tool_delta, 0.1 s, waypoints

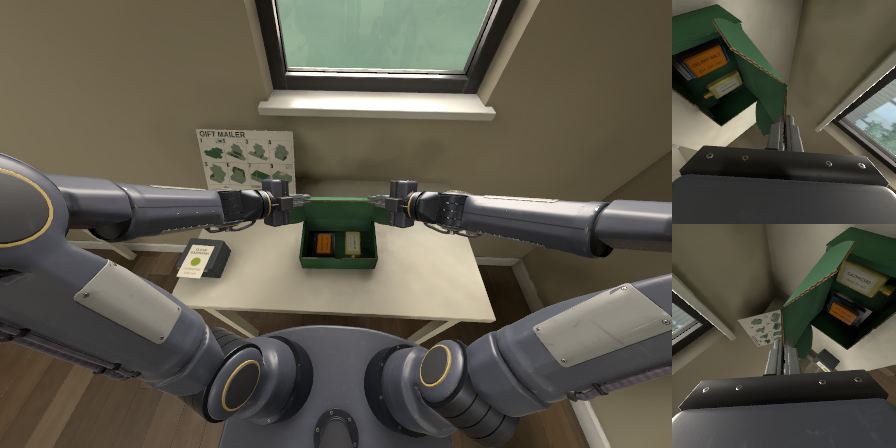R 103 479 429, -63 51 59, -1 75 -66, 2. L -86 480 432, 65 51 57, 1 -75 66, 2. Base. Head 3 54. Camera 749, 0 81 59, 100 0 0

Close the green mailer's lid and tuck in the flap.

R500508502518499485498 L500491502483499515498 B500500499 E500500
